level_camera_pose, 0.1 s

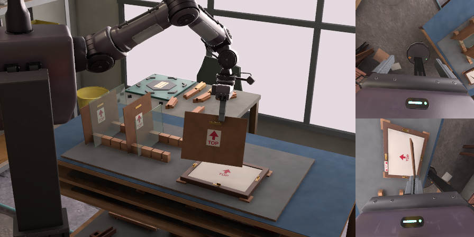R 159 754 1675, -8 97 -21, -22 -22 -95, 2. L -677 562 1811, 0 100 0, 96 0 27, 110. Base. Camera 1005, 0 41 91, 100 0 0
R540688669492597479478478405002 L331641703500600500596500527110 B500500500

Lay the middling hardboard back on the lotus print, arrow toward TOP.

R545694664491597476469475408000
